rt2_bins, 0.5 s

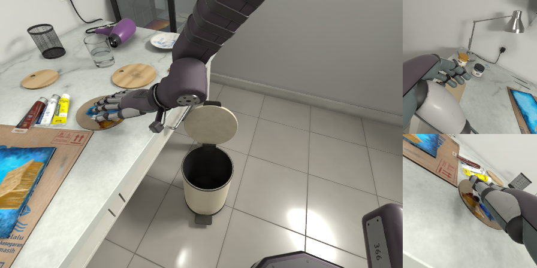R 721 -281 725, 26 1 -97, 97 3 26, 31, tips 61 118 83, 27 159 110, 4 170 116, -18 161 111, -42 136 96. L 529 408 1027, 52 -67 -53, -80 -60 -2, 114, tips 15 24 137, 21 -109 141, 4 -109 141, -13 -110 136, -28 -111 118. Camera 417 0 1148, 22 -61 -76, -93 -36 2

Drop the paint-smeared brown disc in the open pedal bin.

0 132 125 121 126 128 128 185 128 128 128 128 128 128 128 128 128 128 128 128 128 128 128 128 128 128 128 128 128 0 128 128 128 128 128 128 128 128 128 128 128 128 128 128 128
